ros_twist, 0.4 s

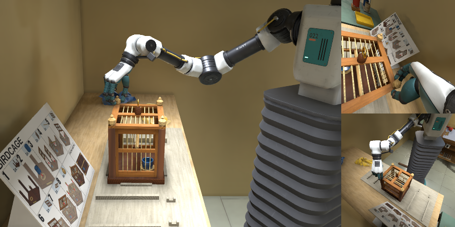R 529 -478 243, 0 -2 -100, 98 20 -1, 29, tips 15 25 124, 24 69 125, 6 69 125, -10 39 65, -22 39 59. Base. Camera 1029 574 621, -54 -77 -34, -83 56 5

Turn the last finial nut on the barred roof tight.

twist: {linear: {x: 0.003, y: -0.001, z: -0.001}, angular: {x: -0.01, y: 0.01, z: 1.49}}
gripper: {position: 0.029}
thumb: {thumb_x: 0.000, thumb_y: 0.000, thumb_z: 0.000}
index: {index_x: 0.000, index_y: 0.000, index_z: 0.000}
middle: {middle_x: 0.000, middle_y: 0.000, middle_z: 0.000}
ring: {ring_x: 0.000, ring_y: 0.002, ring_z: 0.002}
little: {little_x: 0.000, little_y: 0.000, little_z: 0.003}
cmd_vel: {linear: {x: 0.000, y: 0.000}, angular: {z: 0.000}}
